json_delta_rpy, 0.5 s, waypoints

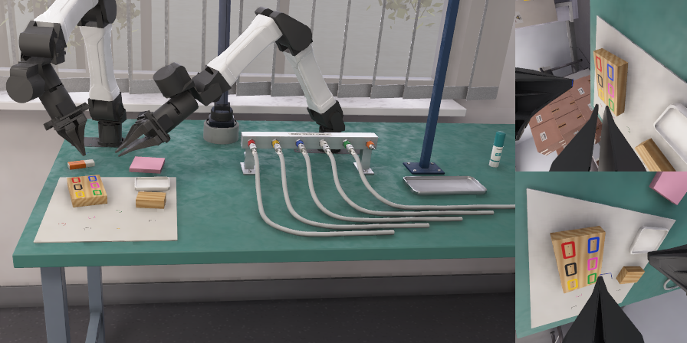R 356 -315 89, 16 49 -86, -53 78 35, 0. L 325 -234 79, 50 -71 -49, 8 61 -79, 8. Camera 1618 -42 597, -91 9 -40, 7 100 6

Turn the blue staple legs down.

{"right": {"position": {"x": 1.0, "y": 0.8, "z": 0.4}, "rotation": {"roll": 0.5, "pitch": -0.3, "yaw": -0.3}}, "left": {"position": {"x": 3.5, "y": -6.8, "z": 10.1}, "rotation": {"roll": -2.7, "pitch": -0.6, "yaw": -0.1}}}
